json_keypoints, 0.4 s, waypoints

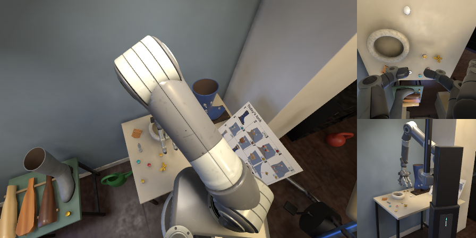R 406 288 179, -14 8 -99, -88 -46 9, 32, tips 0 -29 158, 30 124 157, 0 27 160, -30 124 157. Base. Head 5 59. Camera 7 163 1004, 52 4 -86, 9 -100 0
{"arm": {"points": [423.7, 278.5, 297.6, 429.5, 300.4, 176.8, 383.2, 276.2, 181.6], "thumb": [0.0, -29.1, 158.2], "index": [30.3, 124.4, 157.3], "middle": [0.0, 26.7, 159.9], "ring": [-30.3, 124.4, 157.3]}, "base": [0.0, 0.0, 0.000], "head": [0.087, 1.028]}

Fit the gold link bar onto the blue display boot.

{"arm": {"points": [424.6, 278.5, 297.2, 430.0, 300.3, 176.5, 383.9, 276.2, 181.3], "thumb": [0.0, -29.3, 158.1], "index": [30.3, 124.3, 157.3], "middle": [0.0, 27.0, 160.5], "ring": [-30.3, 124.3, 157.3]}, "base": [104.7, 0.0, 0.000]}
